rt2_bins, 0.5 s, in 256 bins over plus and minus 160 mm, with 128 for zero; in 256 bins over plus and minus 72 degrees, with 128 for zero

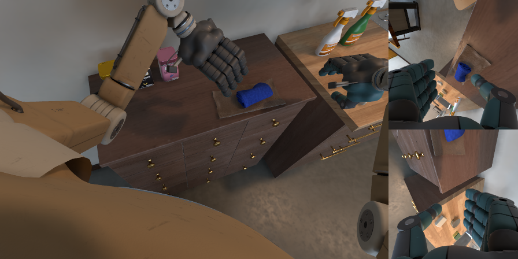R 717 -214 1094, 60 21 -77, 65 43 63, 57, tips 0 -43 181, 43 40 184, 14 40 184, -14 40 184, -43 40 184. L 529 146 1141, 12 -59 -80, 38 77 -51, 90, tips 0 59 180, 43 -56 184, 14 -56 184, -14 -56 184, -43 -56 184. Camera 81 28 1612, 44 21 -87, 43 -90 0

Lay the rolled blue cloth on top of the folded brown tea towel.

0 128 129 128 128 128 128 161 128 128 128 128 128 128 128 128 128 128 128 128 128 128 128 72 177 138 126 127 142 108 128 128 128 128 128 128 128 128 128 128 128 128 128 128 128
